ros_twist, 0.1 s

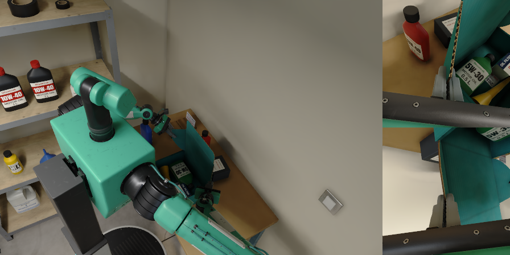R 448 -197 234, 76 48 -43, -55 84 -4, 2. L 538 171 210, 41 -67 -62, -87 -50 -3, 2. Base. Camera -199 -615 1406, 51 46 -72, 73 -68 8

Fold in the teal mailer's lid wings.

right_twist: {linear: {x: -0.035, y: 0.044, z: -0.008}, angular: {x: 0.02, y: -0.14, z: -0.67}}
right_gripper: {position: 0.000}
left_twist: {linear: {x: -0.053, y: -0.029, z: -0.011}, angular: {x: -0.08, y: -0.09, z: 0.68}}
left_gripper: {position: 0.000}
cmd_vel: {linear: {x: 0.000, y: 0.000}, angular: {z: 0.00}}
